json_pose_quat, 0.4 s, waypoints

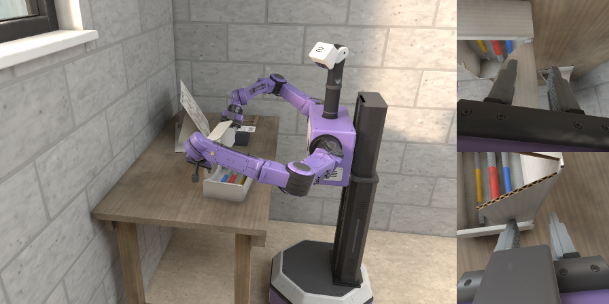R 496 46 145, 22 65 -73, 97 -10 21, 44. L 527 330 146, 9 -68 -73, 97 -10 21, 44. Base. Camera 227 1554 801, 15 -89 -43, -99 -17 0
{"right": {"position": [0.496, 0.046, 0.145], "rotation": [0.164, -0.665, -0.650, -0.329], "gripper": 0.044}, "left": {"position": [0.527, 0.330, 0.146], "rotation": [0.311, 0.714, 0.595, -0.199], "gripper": 0.044}, "base": [0.000, 0.000, 0.000]}

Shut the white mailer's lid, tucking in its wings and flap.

{"right": {"position": [0.481, 0.068, 0.180], "rotation": [0.162, -0.663, -0.651, -0.332]}, "left": {"position": [0.507, 0.311, 0.180], "rotation": [0.312, 0.718, 0.590, -0.197]}}
